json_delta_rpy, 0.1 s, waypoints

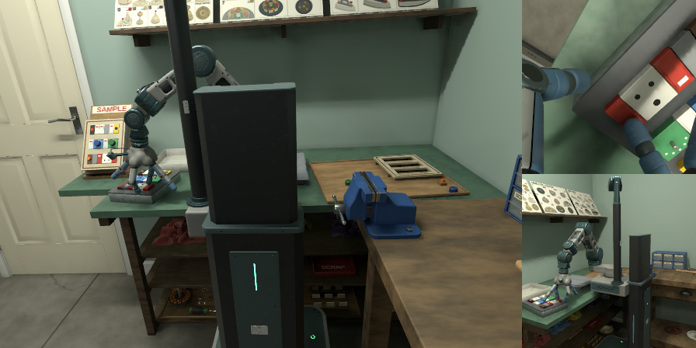R 185 453 70, 6 13 -99, 99 -16 4, 52, tips 0 -36 157, 122 0 140, 0 34 155, -122 0 140. Base. Camera -894 -100 539, 92 10 -37, 8 -100 -6

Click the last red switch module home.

{"arm": {"position": {"x": -1.0, "y": -0.9, "z": -9.1}, "rotation": {"roll": -0.1, "pitch": 1.1, "yaw": 0.4}, "grip": 0.34, "thumb": {"thumb_x": 0.0, "thumb_y": 0.4, "thumb_z": 0.1}, "index": {"index_x": 0.6, "index_y": 0.0, "index_z": -0.7}, "middle": {"middle_x": 0.0, "middle_y": 3.5, "middle_z": 3.1}, "ring": {"ring_x": -0.9, "ring_y": 0.0, "ring_z": -1.2}}, "base": {"forward": -0.1, "left": 0.0, "turn_left": 0.0}}
